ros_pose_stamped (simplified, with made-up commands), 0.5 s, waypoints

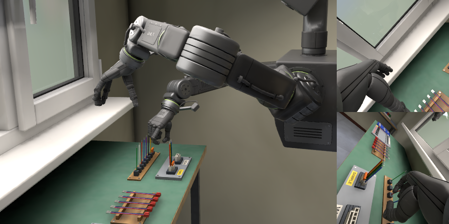R 529 -44 81, 10 5 -99, 27 96 8, 11, tips 14 23 90, 15 55 91, 5 36 62, -8 34 55, -18 33 50. L 509 253 293, 0 0 -100, -100 0 0, 81, tips 13 10 103, 18 -89 104, 3 -90 105, -11 -90 102, -24 -88 86. Base. Camera -51 1232 546, 38 -89 -24, -92 -39 -3
right_pose: {position: {x: 0.5288, y: -0.0436, z: 0.0812}, orientation: {x: 0.137, y: 0.989, z: 0.034, w: 0.045}}
right_gripper: {position: 0.0105}
right_thumb: {thumb_x: 0.0141, thumb_y: 0.0226, thumb_z: 0.0903}
right_index: {index_x: 0.0146, index_y: 0.0551, index_z: 0.0909}
right_middle: {middle_x: 0.0054, middle_y: 0.0363, middle_z: 0.0623}
right_ring: {ring_x: -0.0084, ring_y: 0.0336, ring_z: 0.0551}
right_little: {little_x: -0.0180, little_y: 0.0328, little_z: 0.0496}
left_pose: {position: {x: 0.5091, y: 0.2534, z: 0.2934}, orientation: {x: 0.707, y: -0.707, z: -0.001, w: 0.001}}
left_gripper: {position: 0.0806}
left_thumb: {thumb_x: 0.0127, thumb_y: 0.0103, thumb_z: 0.1033}
left_index: {index_x: 0.0177, index_y: -0.0890, index_z: 0.1043}
left_middle: {middle_x: 0.0033, middle_y: -0.0895, middle_z: 0.1052}
left_ring: {ring_x: -0.0105, ring_y: -0.0901, ring_z: 0.1021}
left_little: {little_x: -0.0237, little_y: -0.0879, little_z: 0.0857}
base: {forward: 0.0000, left: 0.0000, turn_left: 0.000}

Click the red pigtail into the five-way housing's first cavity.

right_pose: {position: {x: 0.5766, y: 0.0017, z: 0.1065}, orientation: {x: 0.380, y: 0.923, z: 0.058, w: 0.031}}
right_gripper: {position: 0.0076}
right_thumb: {thumb_x: 0.0142, thumb_y: 0.0256, thumb_z: 0.0893}
right_index: {index_x: 0.0148, index_y: 0.0510, index_z: 0.0902}
right_middle: {middle_x: 0.0054, middle_y: 0.0359, middle_z: 0.0622}
right_ring: {ring_x: -0.0084, ring_y: 0.0336, ring_z: 0.0540}
right_little: {little_x: -0.0171, little_y: 0.0327, little_z: 0.0494}
left_pose: {position: {x: 0.5091, y: 0.2538, z: 0.2932}, orientation: {x: 0.707, y: -0.707, z: 0.000, w: 0.001}}
base: {forward: 0.0002, left: -0.0002, turn_left: 0.000}
